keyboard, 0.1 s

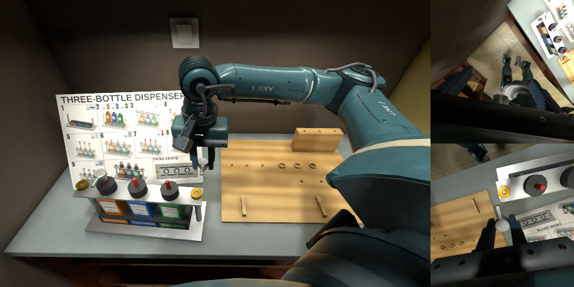R -29 349 326, 0 100 1, -100 0 6, 26. L -381 7 17, 0 100 0, 82 0 58, 110. Base. Head -35 41. Camera 549, 0 66 75, 100 0 0

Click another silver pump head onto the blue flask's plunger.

R> a26 r5 s6 x9
